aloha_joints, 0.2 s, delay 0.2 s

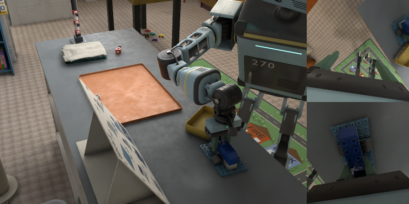R joints 111 22 -80 88 78 -94 17, 552 -82 29, 0 1 -100, 74 -67 0, 31. L joints 151 48 -94 117 -66 97 -110, 428 204 235, 0 0 -100, 0 -100 0, 110. Torso joints 310. Base. Camera 1421 111 780, -74 -39 -55, -46 89 0
[2.635, 0.840, -1.633, 2.042, -1.148, 1.689, -1.924, 1.00, 1.932, 0.382, -1.396, 1.536, 1.363, -1.644, 0.297, 0.28, 0.310, 0.000, 0.000, 0.000]

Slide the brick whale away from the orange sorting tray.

[2.635, 0.841, -1.633, 2.043, -1.148, 1.689, -1.924, 1.00, 1.935, 0.353, -1.396, 1.518, 1.360, -1.647, 0.307, 0.00, 0.310, 0.000, 0.000, 0.000]
